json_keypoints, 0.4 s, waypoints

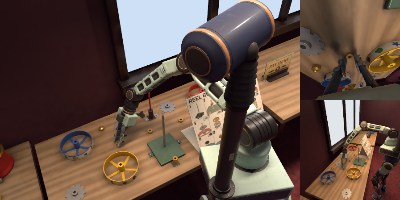R 401 506 26, -23 42 -88, -87 -49 0, 27. Base. Camera -551 376 1166, 73 -4 -68, -13 -99 -7
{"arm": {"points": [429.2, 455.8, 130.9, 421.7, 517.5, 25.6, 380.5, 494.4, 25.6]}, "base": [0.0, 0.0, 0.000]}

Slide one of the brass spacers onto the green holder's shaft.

{"arm": {"points": [428.5, 454.6, 146.3, 408.3, 509.3, 41.0, 391.0, 499.3, 41.0]}, "base": [0.0, -0.1, 0.000]}
